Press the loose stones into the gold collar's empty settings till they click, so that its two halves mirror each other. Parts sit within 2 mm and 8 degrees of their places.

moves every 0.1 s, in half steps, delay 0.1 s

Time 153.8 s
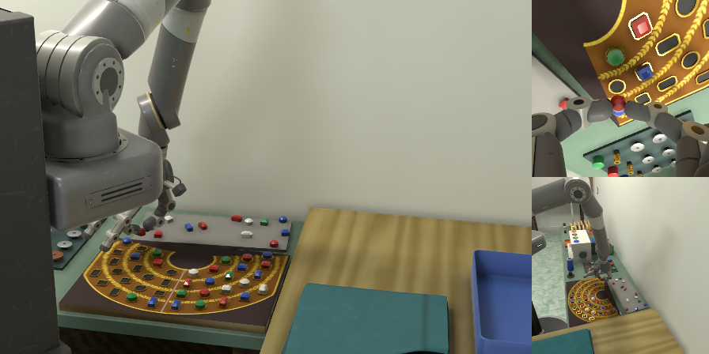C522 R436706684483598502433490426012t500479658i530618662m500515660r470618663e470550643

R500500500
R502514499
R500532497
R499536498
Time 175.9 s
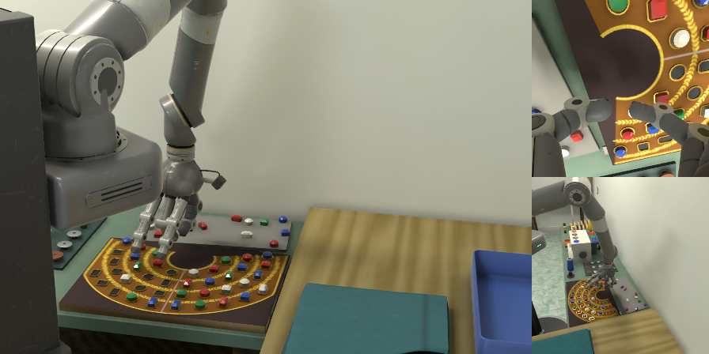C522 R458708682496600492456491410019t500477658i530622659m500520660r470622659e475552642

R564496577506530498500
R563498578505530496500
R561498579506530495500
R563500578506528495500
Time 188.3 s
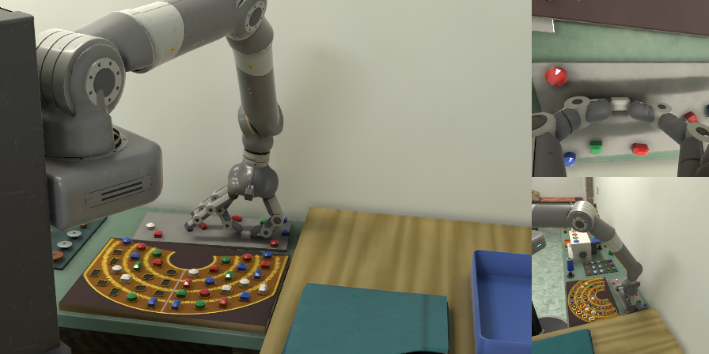C522 R493718707490599502401489514018t500478658i530625656m500519660r470625657e486575641

Ri500496503r500497503
R500500500i500495504r500495504
R500496500t500501500i500495504m500498499
R493484495t500502500i500497503
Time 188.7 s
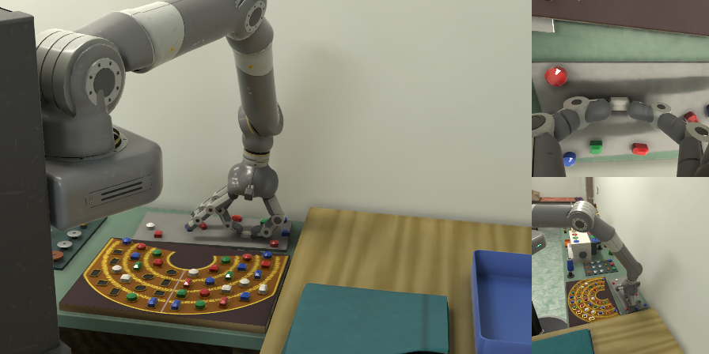C522 R493718707490599502402489514018t500477658i530622659m500518660r470622659e486575641

R480470485r500498501
R459466471499490498500
R434474453497474500500i500498501r500499501
R418484443498458501500
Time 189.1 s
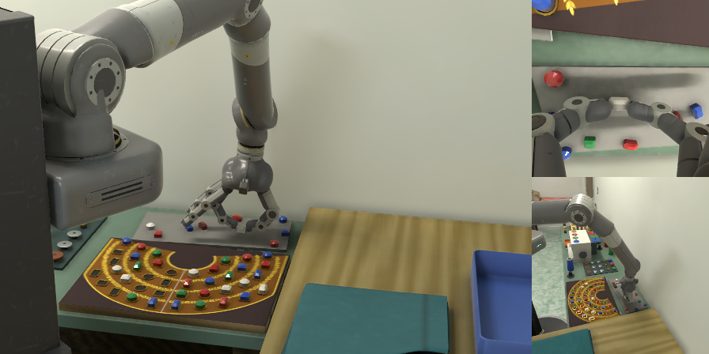C522 R488713704490599502401490511017t500477658i530619662m500518660r470618662e485568641

R416488440500446500500
R414488438500440500500e468458505
R411490441498438501500
R413490439498438501500
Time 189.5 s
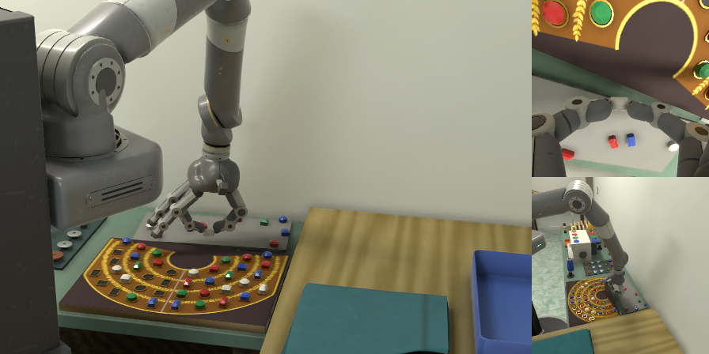C522 R467709689491600497406490467017t500477658i530617663m500518660r470618662e478555641

R413490439498438501500
R413490439498438501500
R413490439497438500500
R413492439500438500500
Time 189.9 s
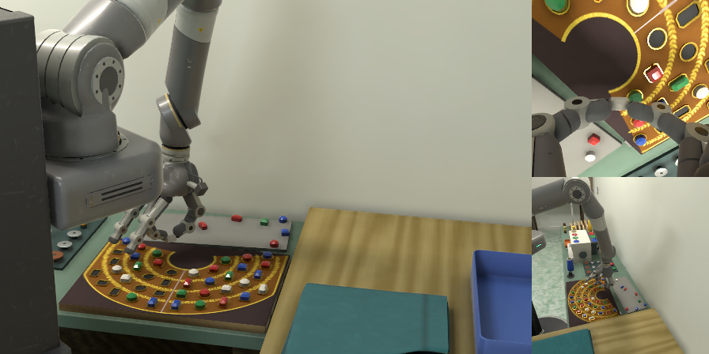C522 R450707678492599493428490431017t500477658i530617662m500518660r470618662e471550643

R414494438500440500500
R414496438498444501500
R413498439498452501500
R423500446500468500500
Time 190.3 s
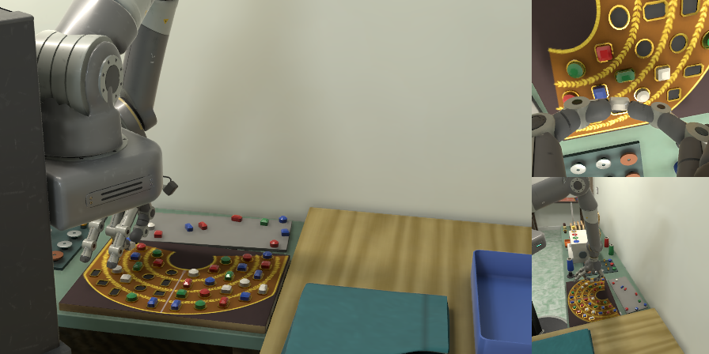C522 R430706665496599490467490406017t500477658i530617662m500518660r470618662e456545646

R439502456499484498500
R463504473
R486502488
hold
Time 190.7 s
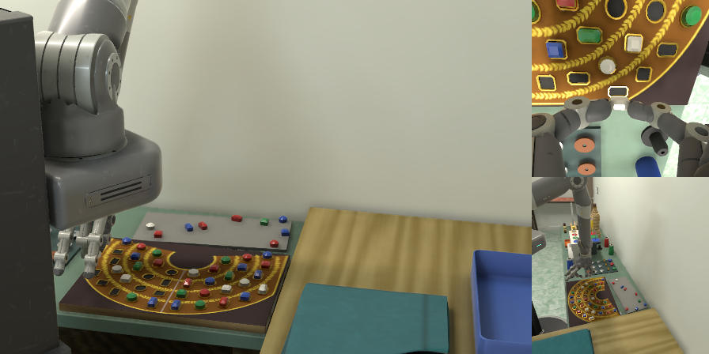C522 R416706656499599490482490402017t500477658i530617662m500518660r470618662e440543648

hold
hold
R500516500
R498532501500498500500
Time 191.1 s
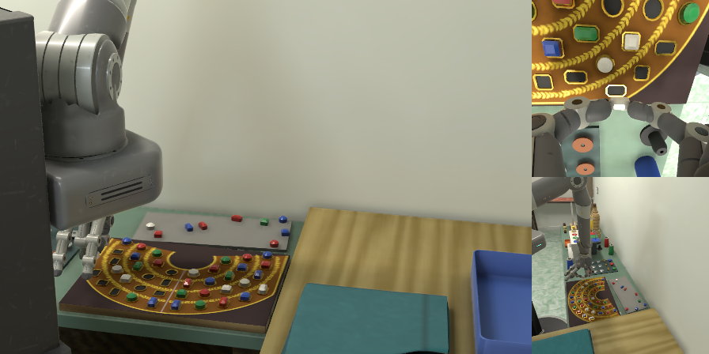C522 R416707655498599490482489402017t500477658i530617662m500518660r470618662e440544648

R498536501
R500528500
R502520499
R500514500
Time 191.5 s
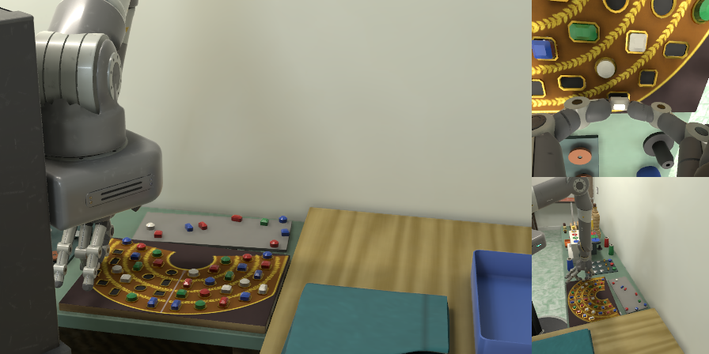C522 R416713655498599489483489402017t500477658i530617662m500518660r470618662e438549651

R500508500
hold
hold
hold
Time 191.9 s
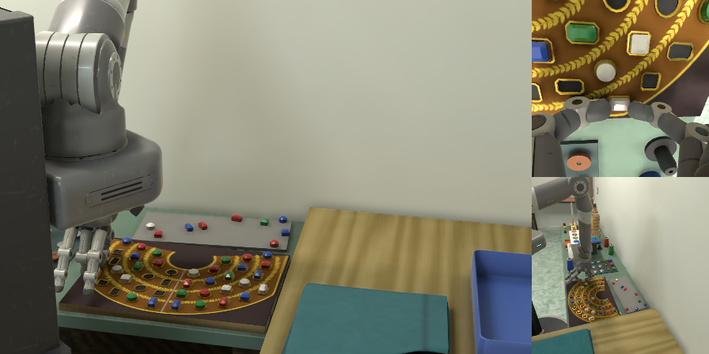C522 R416715655498599489483489402017t500478658i530617662m500518660r470618662e437550651

R500498500t500501500m500499500
R500496500t500499500m500499500e493494498
R500488500t500498500m500502500
R499484496t500497500m500503500
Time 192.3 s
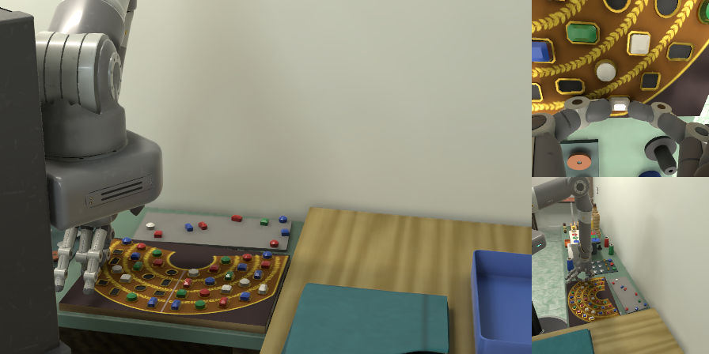C522 R416715656498599489483489402017t500478658i530617662m500518661r470618662e436550651

R498486478498500501500t500499500i500502498m500504500r500502498
R496492463496500501500i500505497r500504497
R497498471496500501500i500506496r500505496
R498506488i500504497r500504497
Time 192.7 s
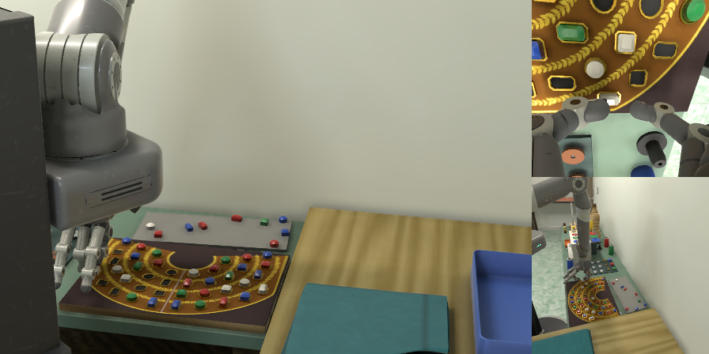C522 R416712651498599488483488402023t500476658i530620661m500522661r470620661e436547650

R500516497r500502498
R499524498i500501499r500502498
R500530497i500503497r500501499
R501536494i500503497
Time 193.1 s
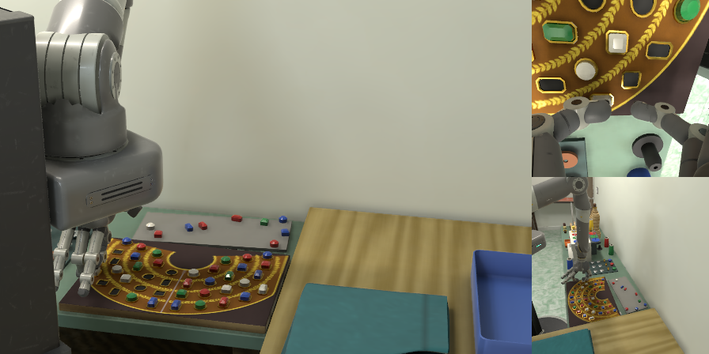C522 R415714650498599488483488402021t500478655i530622659m500522661r470624658e435548651

R499532493t500496505
R498528488t500494508i500503497
Rt500492510
Rt500491511
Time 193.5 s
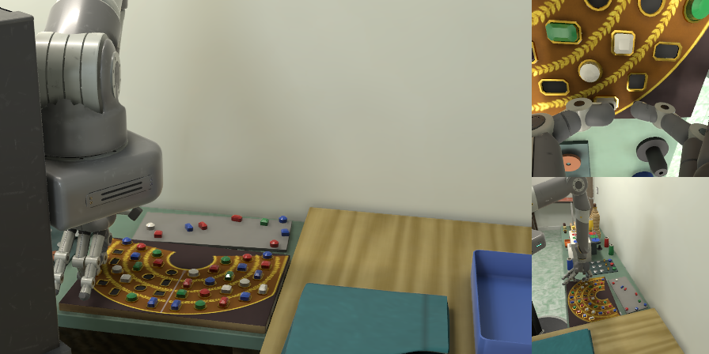C522 R415715651498599490482490402017t500481650i530622659m500522661r470624657e431549651

R499522486t500494511i500503497m500497500
R500506487t500494508i500502498m500496498r500499501
R502488490t500498505i500499500m500491496r500495504
R518476509494502499500t500504501i500496503m500486493r500493506
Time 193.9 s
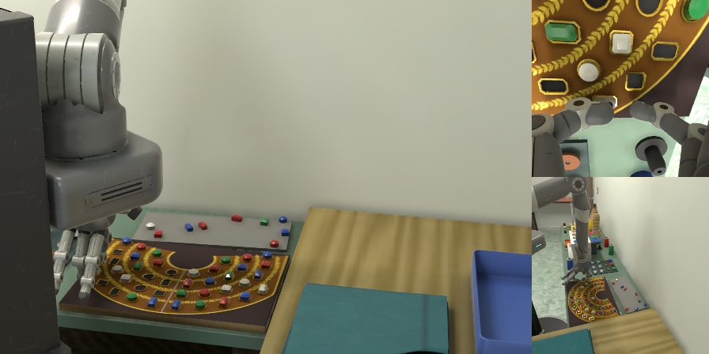C522 R415714650498599489483489402017t500479655i530621660m500519660r470624657e433548650

R541468531497506500500t500506498i500494505m500488495r500492506
R560476552500516503500t500500502i500505495m500505503r500504497
R573488565501528504500i500508494
R578496568501540504500t500496503i500507494
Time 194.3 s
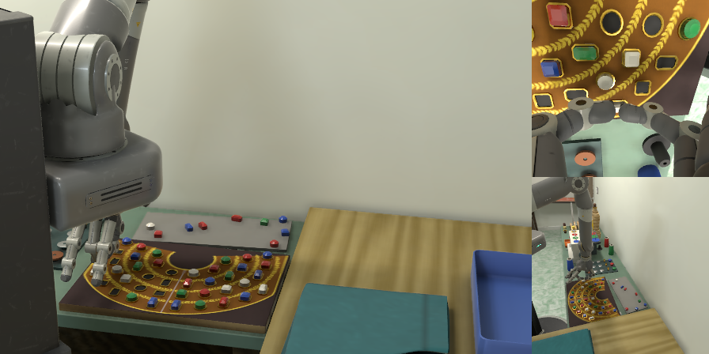C522 R425709658496599489474488404007t500482656i530616665m500512657r470621660e454546647

R579498567503548503500i500505496
R579498567504550502500i500505495
R578498568505552503500
R575498568507552502500
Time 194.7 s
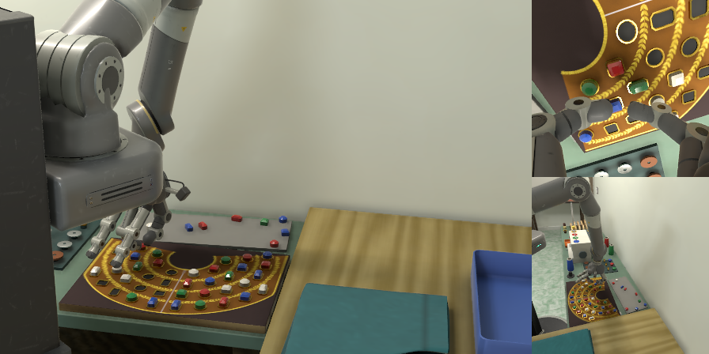C522 R441708671491599492446489417016t500479658i530622659m500518660r470625657e468549643

R577498567506550501500
R577496567506550501500
R577498567506552501500e527516492
R578498568507552499500
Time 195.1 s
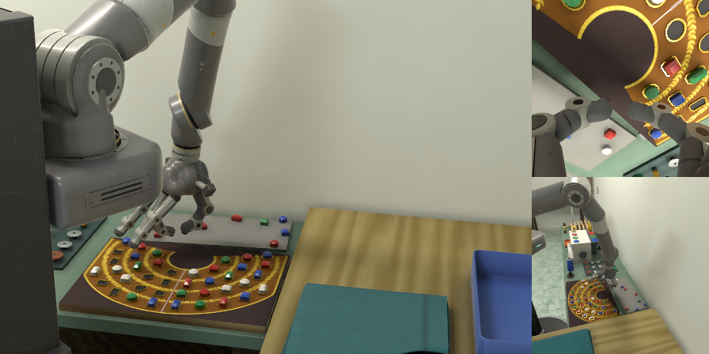C522 R458708686488599500418490444017t500478658i530624657m500519660r470625657e479553639

R576498569506550498500
R575498568506550498500
R577500567506550498500
R577502567506550498500
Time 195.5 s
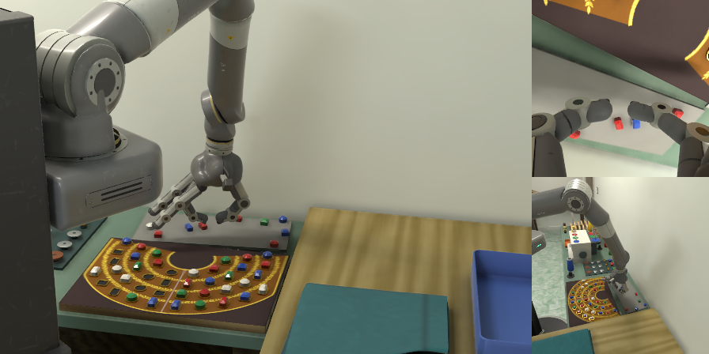C522 R475707701491599508402492480017t500478658i530625657m500519660r470625657e483558639

R575502565506548498500
R572504568505538496500
R571506566505528496500
R558508553503514497500
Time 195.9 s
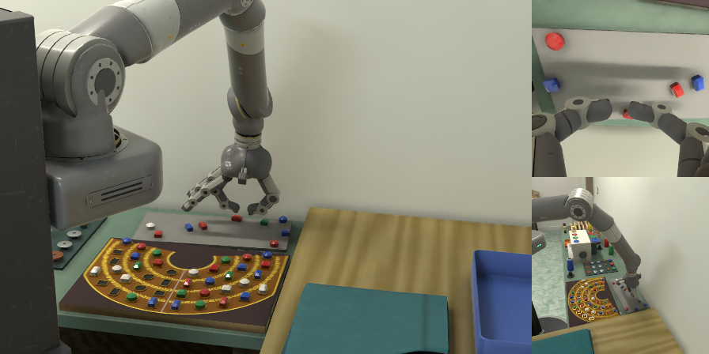C522 R493708716496599513401494515017t500478658i530625657m500519660r470625657e483566641

R544506539502504499500
R523502520
R507500505
hold
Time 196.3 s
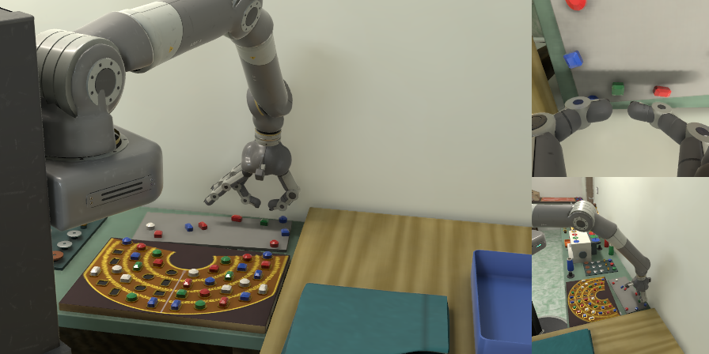C522 R503709724497599514402494521017t500478658i530625657m500519660r470625657e484576642

hold
R500512500
R500524500
R499530498
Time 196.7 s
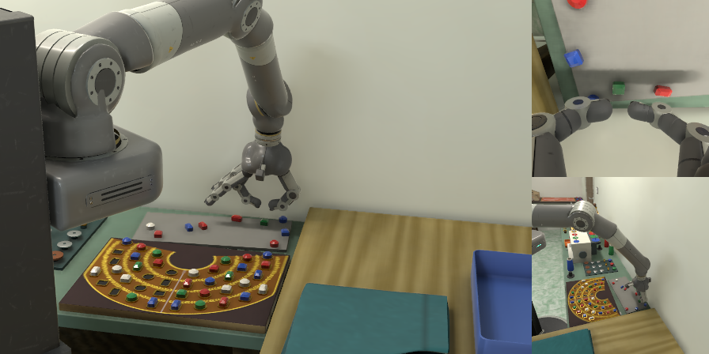C522 R503711724498599515402495521017t500478658i530625657m500519660r470625657e484578643

R501528502
R500524500
R500518500
R500514500
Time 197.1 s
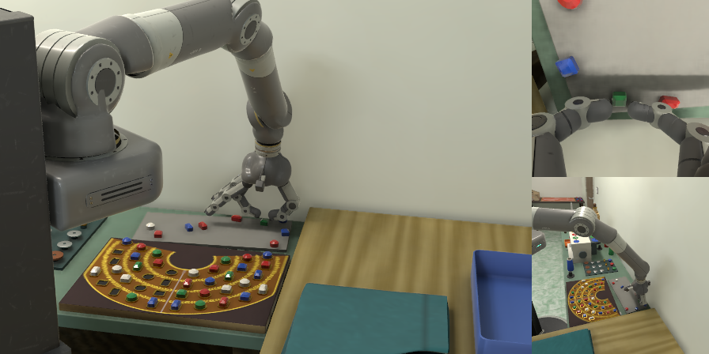C522 R503716725498599515402495521017t500478658i530625657m500519660r470625657e484583643

R499510498
hold
hold
hold
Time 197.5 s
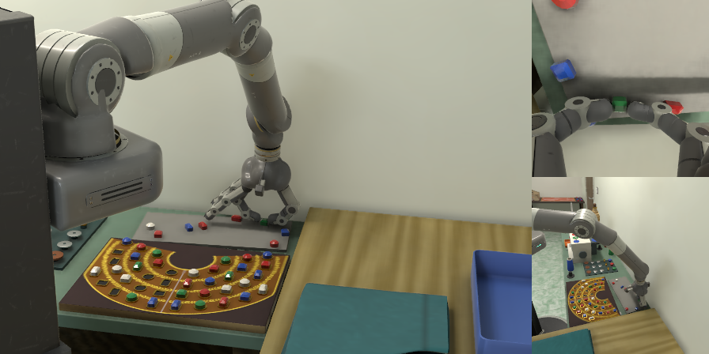C522 R503718724498599515402495521017t500478658i530625657m500519660r470625657e484584643

Rt500506500m500495501
hold
Rm500495500
Rt500500499m500499499
Ri500498502m500498498r500499501
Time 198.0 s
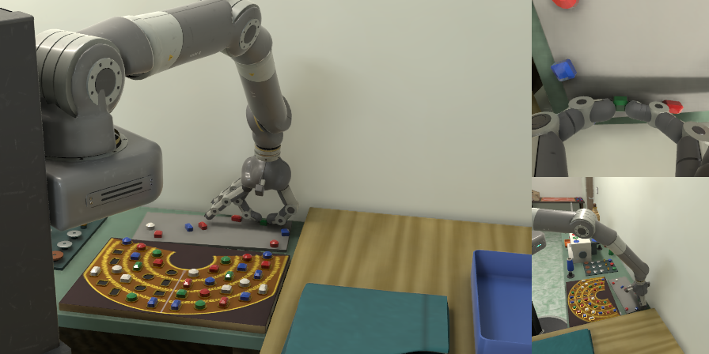C522 R503718724498599515402495521010t500482659i530625657m500516661r470625657e484584643

Ri500497503r500498502
R500498500i500496504r500497502
R500496500i500495504r500497502
R497486493m500499500
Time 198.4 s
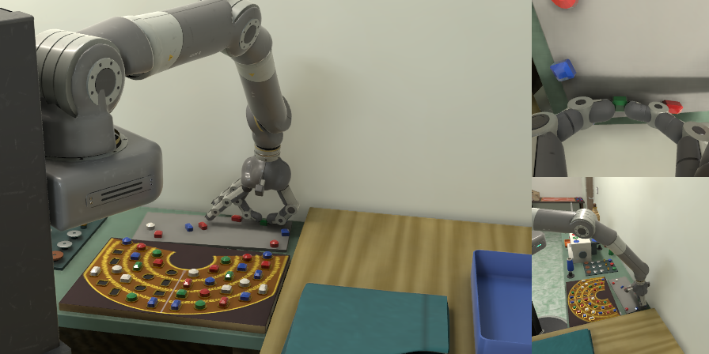C522 R503718724498599515402495521010t500481658i530622660m500515660r470622660e484583643

R488470479t500501500i500497502r500497502
R478466456500492500500
R464474429500478500500r500498502
R453484412500464500500
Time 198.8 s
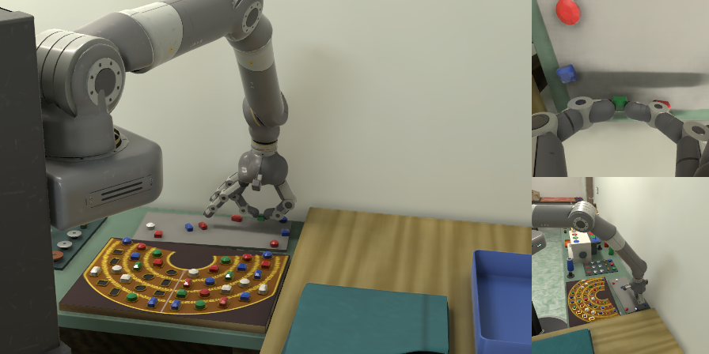C522 R500713720498599515402495519010t500481658i530618662m500515660r470619661e485574642

R450488409498452501500m500498499
R450492406498444501500r500499501
R452492408498440501500
R450492409498440501500
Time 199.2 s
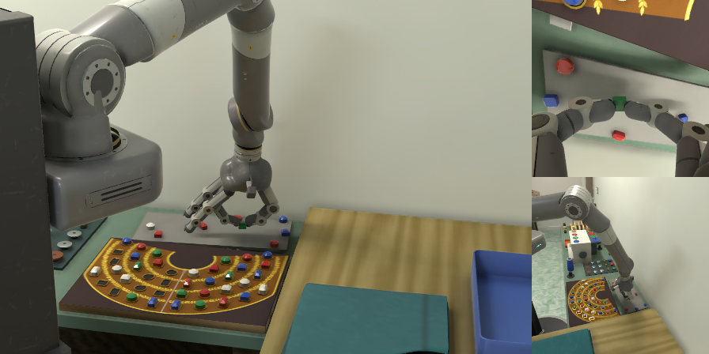C522 R489710700493599514401495485010t500481658i530618662m500515660r470618662e490560635

R450490409498442501500
R449492408498442501500
R450492409498442501500e499470486
R450492409500442500500e490468490
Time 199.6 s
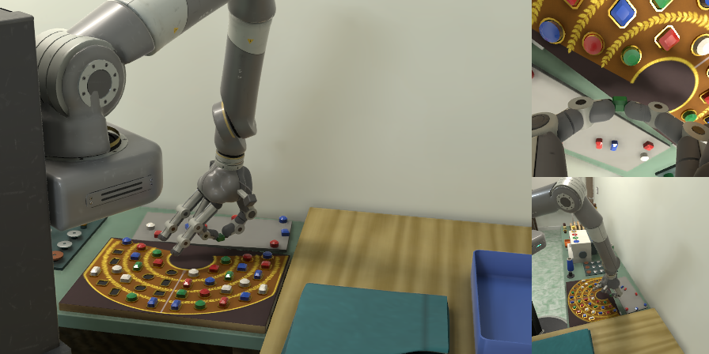C522 R477708680488599509418495443010t500481658i530618662m500515660r470618663e493552629

R450492409499442498500
R452494408497444500500
R450496409498444501500
R450498409498448501500
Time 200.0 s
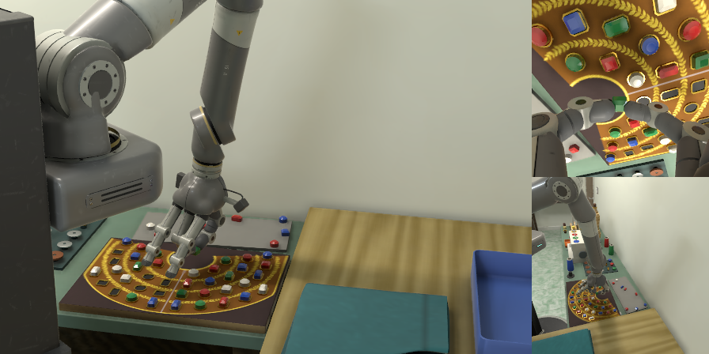C522 R464706657486599502456496410010t500481658i530618662m500515660r470618663e487543628

R449500410498458501500
R453502420497472500500
R463504435497488500500
R477502459
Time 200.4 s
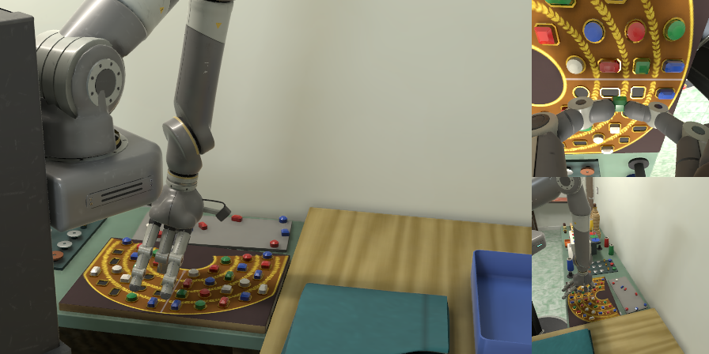C522 R454706641485599498481495402010t500481658i530618662m500515660r470618663e475540635

R493502482500500500500
hold
R500500500
hold
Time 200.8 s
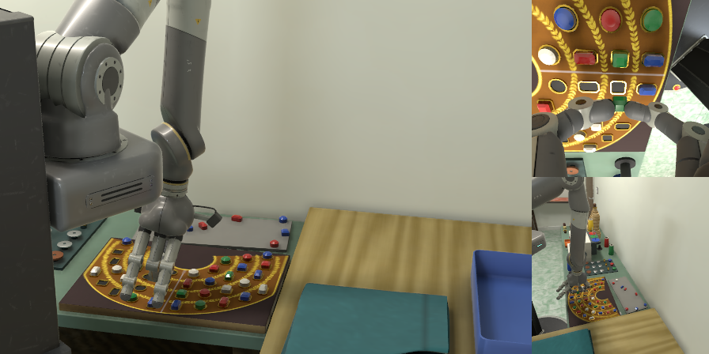C522 R452707635485599498483495402010t500481658i530618662m500515660r470618663e466539639

hold
R500518500
R500534500
R498536501
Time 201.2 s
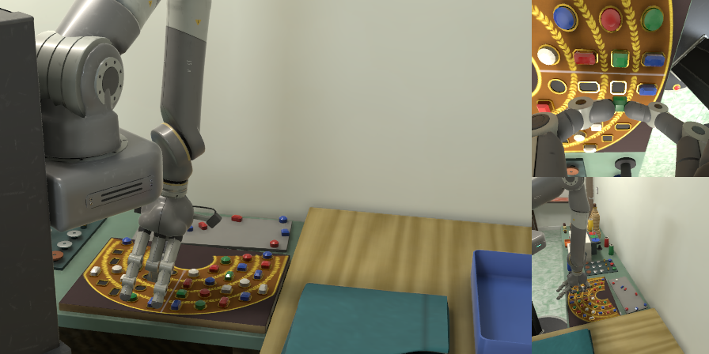C522 R452708635485599498482495402010t500481658i530618662m500515660r470618663e466541640

R500528500
R500520500
R500514500
R500508500500502500500
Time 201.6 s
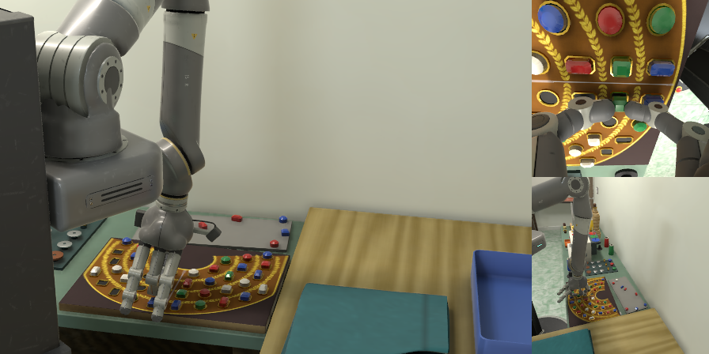C522 R451715635485599497482495402010t500481658i530618662m500515660r470618663e463548645

hold
hold
R500498500m500499500
R500496500t500499500m500499500
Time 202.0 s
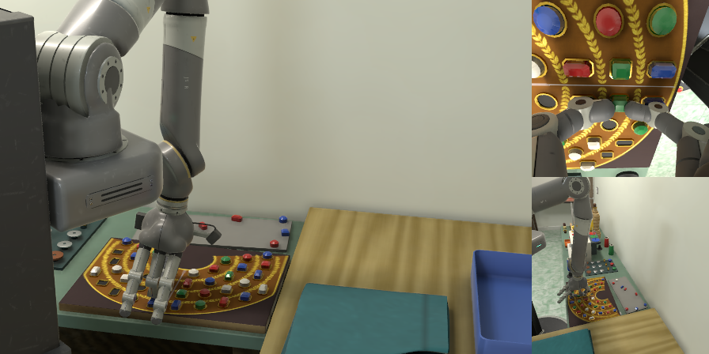C522 R451715635485599498481495402010t500481658i530618662m500515660r470618663e463548645

R500488500t500498500m500502500
R499482498497500500500
R496486483491498502500i500502498m500503500r500502498
R493494469487498503500i500504497r500504496
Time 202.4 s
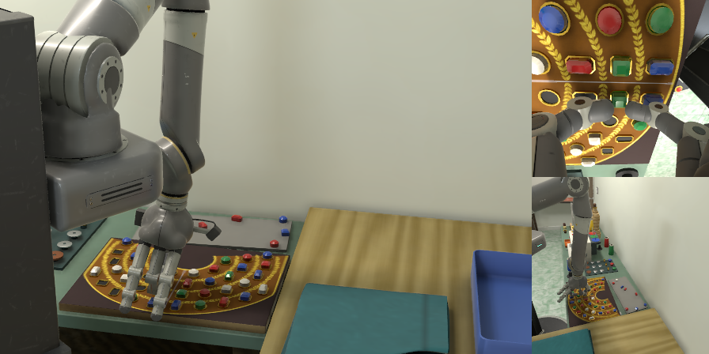C522 R451713635485599496482493402013t500480658i530618662m500516660r470618663e467546642

R497500477488498502500i500505496r500505495
R497506490i500505496r500505496
R499516498
R499528498
